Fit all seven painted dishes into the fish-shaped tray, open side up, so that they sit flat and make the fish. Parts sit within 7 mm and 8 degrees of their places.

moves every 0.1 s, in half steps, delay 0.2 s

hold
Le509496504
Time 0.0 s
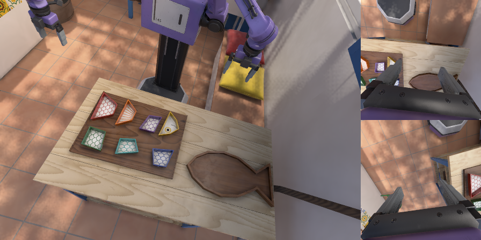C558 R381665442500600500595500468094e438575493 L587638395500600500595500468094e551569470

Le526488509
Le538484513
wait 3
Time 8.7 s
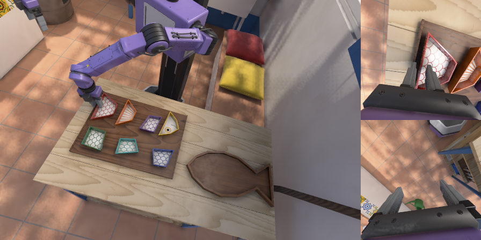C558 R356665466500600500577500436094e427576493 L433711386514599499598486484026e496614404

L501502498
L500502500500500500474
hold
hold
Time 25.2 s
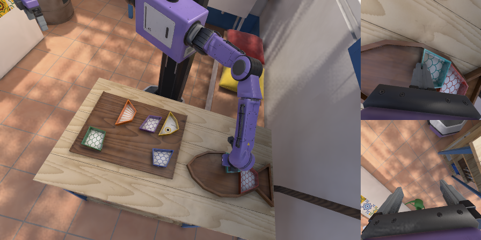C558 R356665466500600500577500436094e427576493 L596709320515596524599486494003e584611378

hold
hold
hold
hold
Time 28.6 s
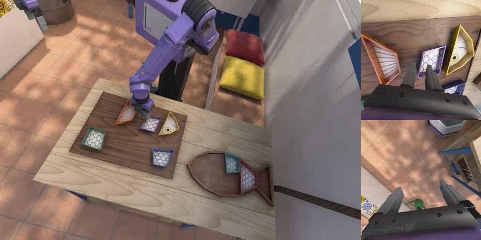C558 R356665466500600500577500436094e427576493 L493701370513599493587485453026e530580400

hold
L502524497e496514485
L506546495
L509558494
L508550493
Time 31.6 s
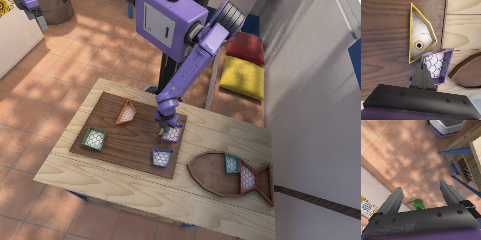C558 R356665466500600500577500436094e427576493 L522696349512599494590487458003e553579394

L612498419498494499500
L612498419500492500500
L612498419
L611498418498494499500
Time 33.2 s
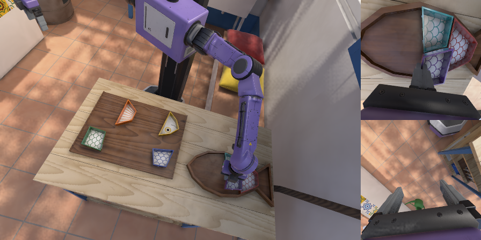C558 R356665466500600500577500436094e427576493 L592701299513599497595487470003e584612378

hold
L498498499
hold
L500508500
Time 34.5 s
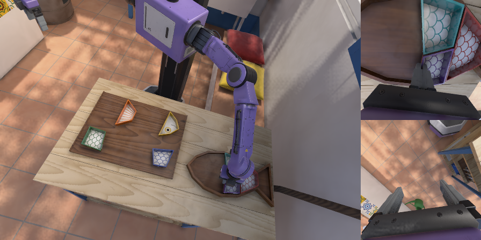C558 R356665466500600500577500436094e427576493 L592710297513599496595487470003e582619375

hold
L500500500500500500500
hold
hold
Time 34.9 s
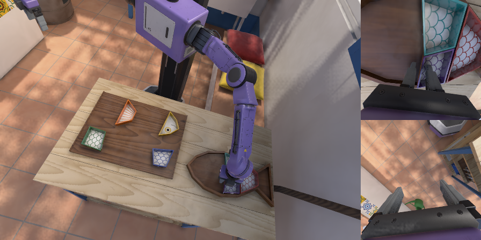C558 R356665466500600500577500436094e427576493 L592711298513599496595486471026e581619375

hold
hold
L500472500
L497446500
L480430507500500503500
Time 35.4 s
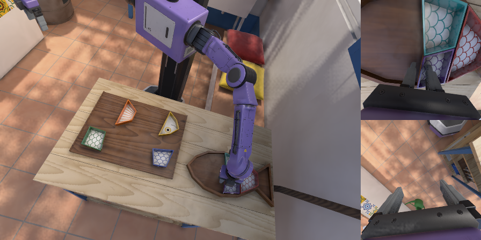C558 R356665466500600500577500436094e427576493 L592711298513599496595486471026e581619375

L458434516501502506500
L427446525504504508500e503450520
L400456531504504511500e497452518
L379470539506504515500e489456514
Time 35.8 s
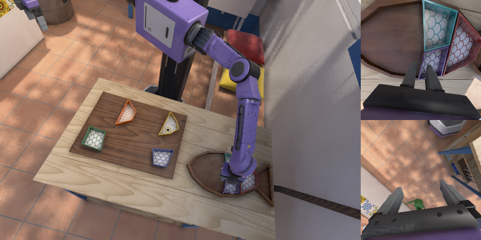C558 R356665466500600500577500436094e427576493 L591703298512599496595487471026e583613377

L366480543506504515500e482460511
L361488546507506518500
L357492546507506518500
L358500547507506518500
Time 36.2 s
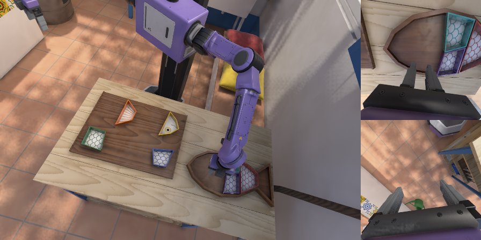C558 R356665466500600500577500436094e427576493 L574696303506600497595493468026e581605380

L357506546507506518500
L364516546506504515500
L373522543506504515500e465504487
L394528536505504514500
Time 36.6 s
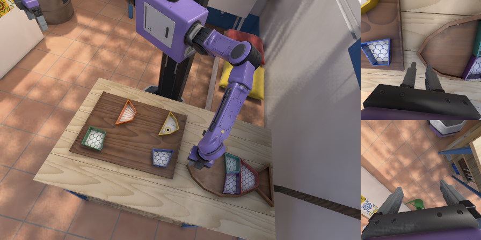C558 R356665466500600500577500436094e427576493 L548695312496600501593504465026e576600380

L418530526504504511500
L450524517
L475514507502500504500
hold
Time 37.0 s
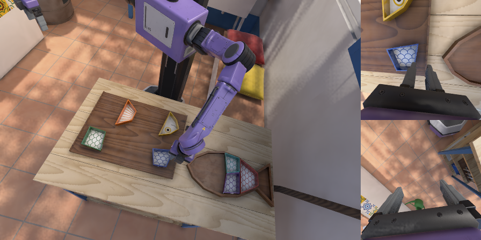C558 R356665466500600500577500436094e427576493 L529699318489599504592512463026e570601378

hold
L502500501
hold
L499514502
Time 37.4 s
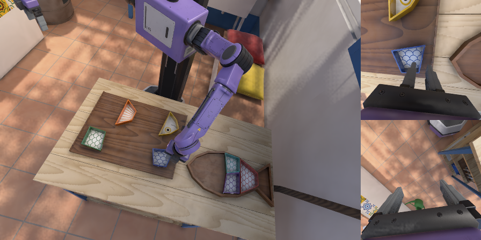C558 R356665466500600500577500436094e427576493 L526701319487599505592514463026e569602378

L495536504
L494554505
L492554504
L493544502
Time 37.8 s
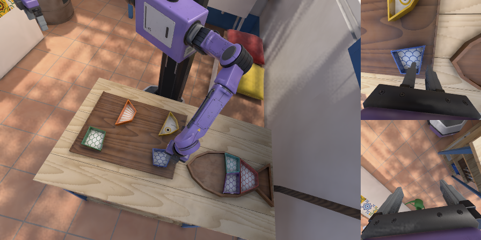C558 R356665466500600500577500436094e427576493 L526702319487599505592514463026e569603377

L496528502
hold
L500504500
hold
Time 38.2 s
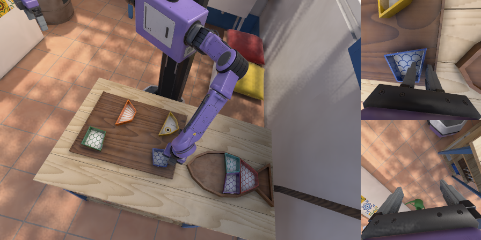C558 R356665466500600500577500436094e427576493 L525711320487599506592514463026e566607375

L500500500500500500474
L500500500
hold
hold
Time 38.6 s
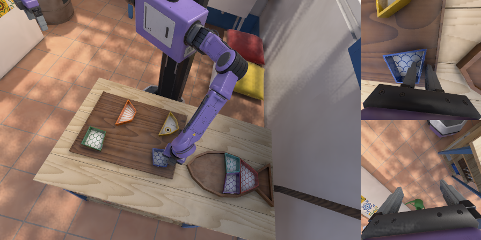C558 R356665466500600500577500436094e427576493 L525712320487599505592514463025e566607375

L500498500
L500488500
L500474500
L500452500
L502438501500502500500
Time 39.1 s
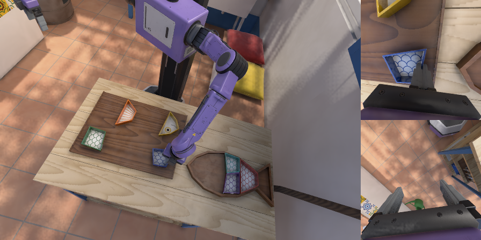C558 R356665466500600500577500436094e427576493 L525711319487599505592514463003e566607375

L509436502500508500500
L517444500500516500500e531484515
L531456498500526500500
L541468495500534500500
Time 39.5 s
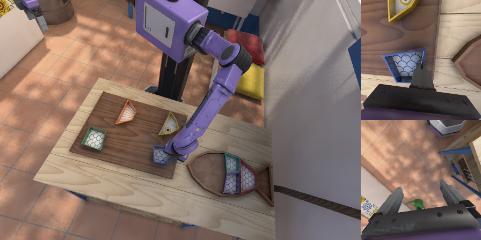C558 R356665466500600500577500436094e427576493 L526702320487599505591514460003e568602377

L551478495500540500500
L555488496500544500500
L558494496500546500500
L558498496500548500500
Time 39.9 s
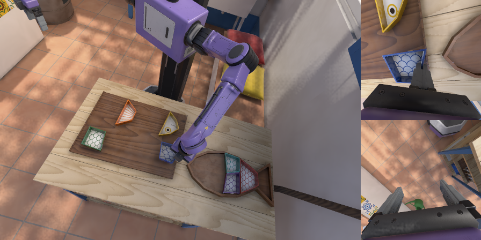C558 R356665466500600500577500436094e427576493 L532696319489599507581514443003e574602379

L559498494500548500500
L556498494500546500500
L558498493501546498500
L558498496501546498500
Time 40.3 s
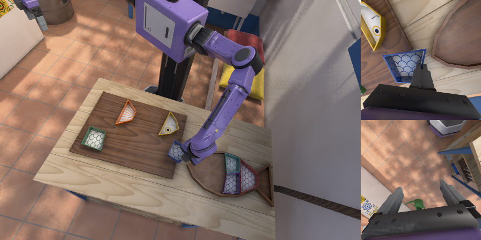C558 R356665466500600500577500436094e427576493 L542696318491599510563514423003e581605380

L558498496500548500500
L558498496500548500500e532522507
L558498496500548500500e532524507
L559498494500548500500e528522506
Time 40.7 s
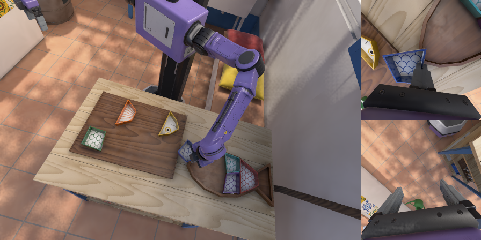C558 R356665466500600500577500436094e427576493 L552696317494599512540514409003e586608381

L559498494500546500500e527520507
L558500493500546500500e525524506
L559500494501546498500
L558500493500548500500
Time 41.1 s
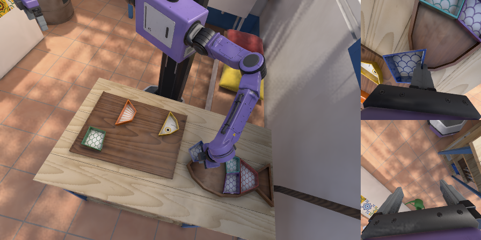C558 R356665466500600500577500436094e427576493 L562695316497599514513514402003e591612382

L559504494500548500500
L556508494500546500500
L554514495498544499500
L551520495500542497500
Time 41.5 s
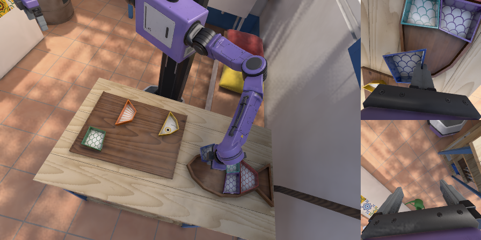C558 R356665466500600500577500436094e427576493 L570696315501599514489514402003e595616383

L544526495500536497500
L534528495500528500500
L520520497500516500500
hold
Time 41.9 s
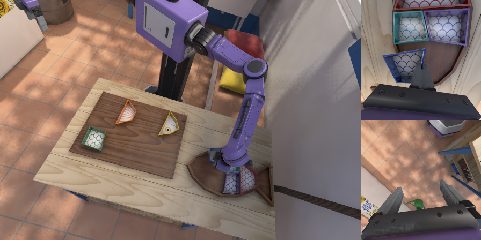C558 R356665466500600500577500436094e427576493 L579699314505599513465514407003e598619384

hold
hold
hold
hold
L500516500
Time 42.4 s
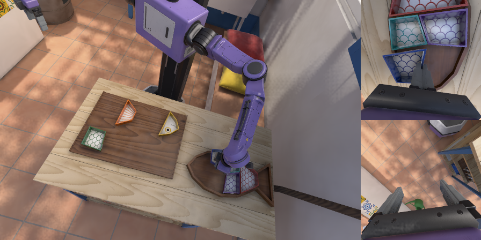C558 R356665466500600500577500436094e427576493 L582701314506599512459514410003e598621384

L500530500
L500542500
L498542499
L498534499
L500526500
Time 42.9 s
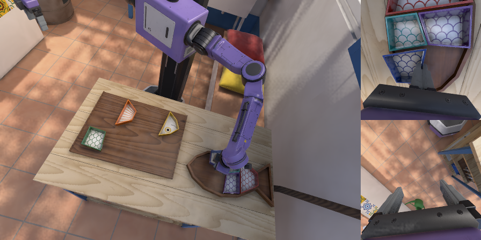C558 R356665466500600500577500436094e427576493 L582705314506599513459514410003e597622383

L500516500
L500510500500500500523
hold
hold
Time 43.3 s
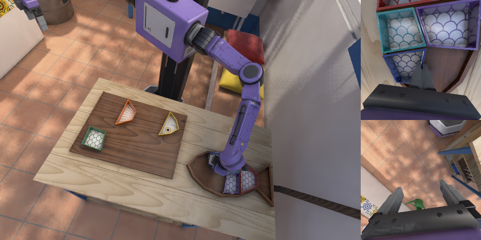C558 R356665466500600500577500436094e427576493 L582711313506599512459514410003e596623382

hold
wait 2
L502474501
L497448500e519496514
L479432505499504502500e523488519
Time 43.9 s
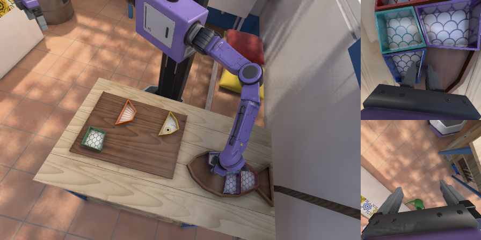C558 R356665466500600500577500436094e427576493 L581711313506599513459514410026e595623381

L458436509499510502500
L429448515496518502500
L406458520496524502500
L385472524495530504500
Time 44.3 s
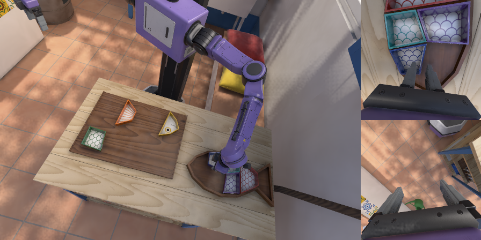C558 R356665466500600500577500436094e427576493 L579702314505599512457513411026e598621384

L371482526494534505500e473470490
L365490527494536505500e463474483
L363494528494536505500e455474479
L364496526495534506500e447474478
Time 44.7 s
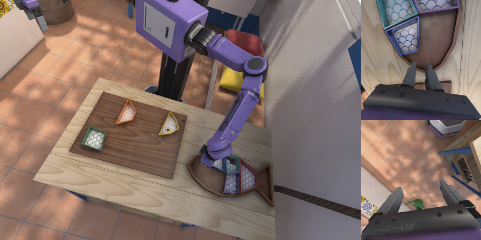C558 R356665466500600500577500436094e427576493 L564697317506599508445510417026e596616384

L363498528494534508500e441476476
L361498526494534508500e435478477
L360496528494536508500
L360496528496536509500
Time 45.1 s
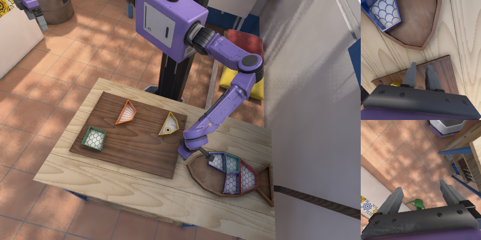C558 R356665466500600500577500436094e427576493 L539696322504600504428505431026e587612380

L361498529496536509500
L361498526496536509500
L361498526496536509500
L360496528496536509500
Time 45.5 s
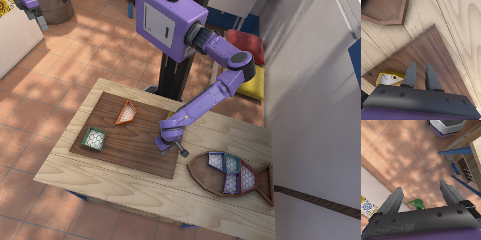C558 R356665466500600500577500436094e427576493 L516695326501600500415501447026e575608376

L360496528497534510500e414508488
L359496530497534510500e413514490
L360498528498534509500
L361504529498536509500
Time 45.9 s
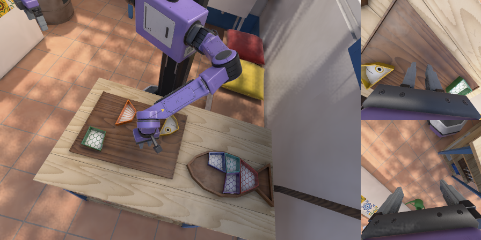C558 R356665466500600500577500436094e427576493 L493695331496600498406496466026e560607374

L361510529498536509500
L367518528497534510500
L377522525500532510500
L397530521498526509500
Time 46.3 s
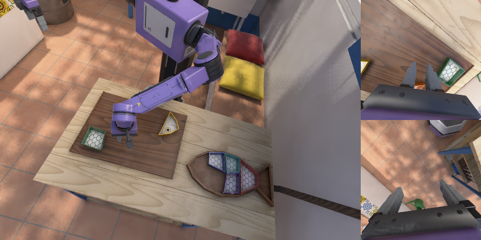C558 R356665466500600500577500436094e427576493 L470695336492600499401492486026e544611373

L421532516500520507500
L450526510
hold
hold
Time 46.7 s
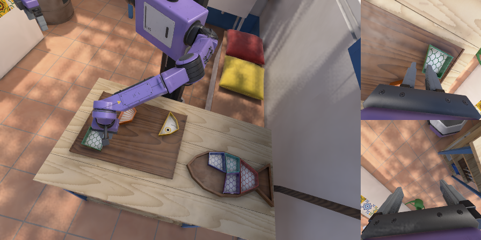C558 R356665466500600500577500436094e427576493 L452699340487599500401487502026e529618375

hold
hold
hold
hold
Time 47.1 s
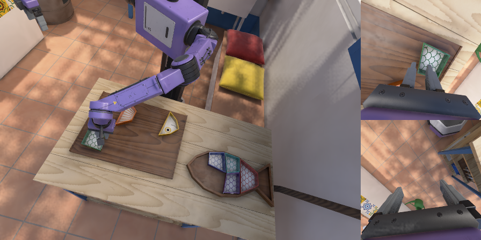C558 R356665466500600500577500436094e427576493 L449701341486599501401486504026e527619376

L502498497500502500500
L504498495
L505498494
L505504494
L501524496
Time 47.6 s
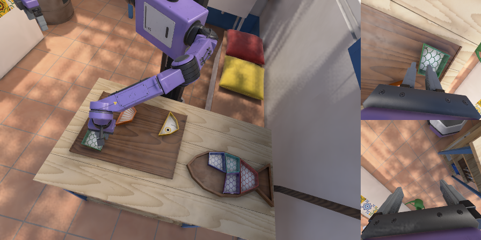C558 R356665466500600500577500436094e427576493 L449701340486599501401486505026e527619376

L497546498
L493556500
L493550500
L494534501
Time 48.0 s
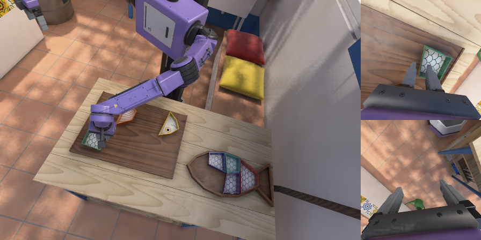C558 R356665466500600500577500436094e427576493 L449705339486599501401486505026e527621376

L497520500
L499510502
hold
hold
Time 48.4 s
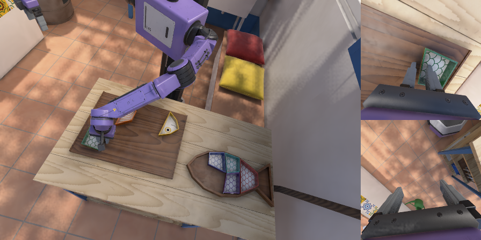C558 R356665466500600500577500436094e427576493 L448711339486599501401486505026e524626376

L500500500500500500474
hold
hold
hold
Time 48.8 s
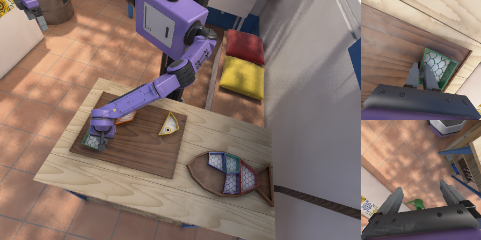C558 R356665466500600500577500436094e427576493 L448712339486599501401486505004e524626376

L500498500
L500488500
L500474500e512492497
L500452500e512480497
L502438501
L511434496502492501500
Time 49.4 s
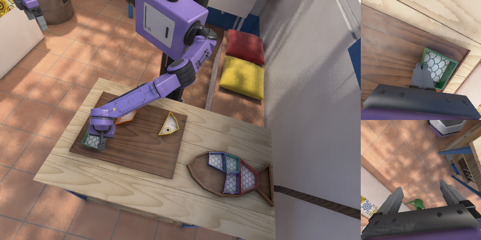C558 R356665466500600500577500436094e427576493 L448709339486599501401486505003e524625376

L522442494502484501500
L538456489502474501500
L552466484500466500500
L563478479500458500500
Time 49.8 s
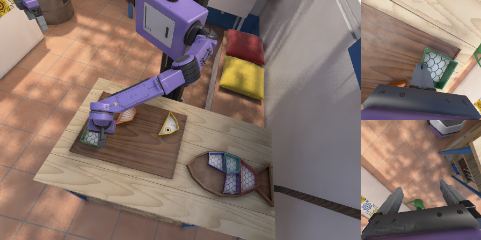C558 R356665466500600500577500436094e427576493 L450699339486599500401486500003e528620376

L567486477500452500500
L569494477500450500500
L571496478500450500500
L571498478501450498500
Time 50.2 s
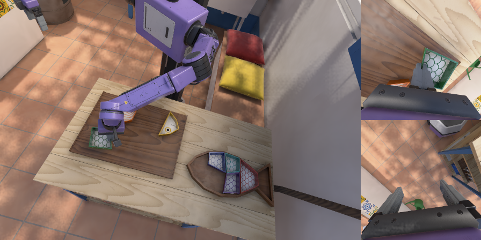C558 R356665466500600500577500436094e427576493 L460696335486599497404485476003e536613374

L571498478501450498500e548480499
L572500476501450498500e544482501
L571500478500450500500e546482502
L572500476500450500500
